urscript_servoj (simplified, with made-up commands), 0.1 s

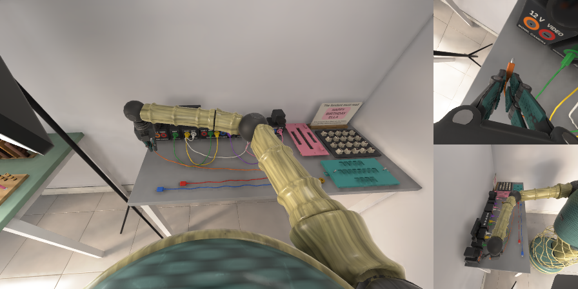R joints 83 -2 95 83 -105 -92 68, 701 310 82, 12 3 -99, 26 -97 0, 11. Torso joints 593. Base. Camera 132 -4 644, 71 -3 -71, -5 -100 0
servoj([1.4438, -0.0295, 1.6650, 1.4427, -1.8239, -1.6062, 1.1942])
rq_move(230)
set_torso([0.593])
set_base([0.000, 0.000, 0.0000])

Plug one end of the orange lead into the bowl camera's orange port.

servoj([1.4360, -0.0694, 1.6657, 1.3536, -1.8530, -1.6152, 1.3364])
rq_move(254)
set_torso([0.596])
set_base([0.000, 0.000, 0.0004])
